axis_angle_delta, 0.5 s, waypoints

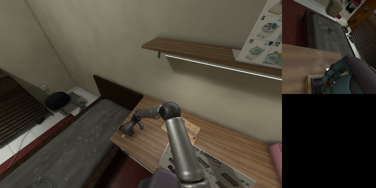R 283 488 49, 0 -1 -100, -83 55 0, 3, tips 16 37 124, 24 55 125, 6 54 126, -10 42 59, -21 40 53. Base. Camera 13 200 894, 62 38 -69, 52 -85 0

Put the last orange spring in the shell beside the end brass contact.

position: 0.0 0.0 -0.9; gripper: 0.0; thumb: 0.0 0.7 -0.2; index: -0.1 -0.3 -0.1; middle: 0.0 -0.4 -0.2; ring: 0.0 0.0 0.1; little: 0.0 0.0 0.0
base: 0.0 0.0 0.0
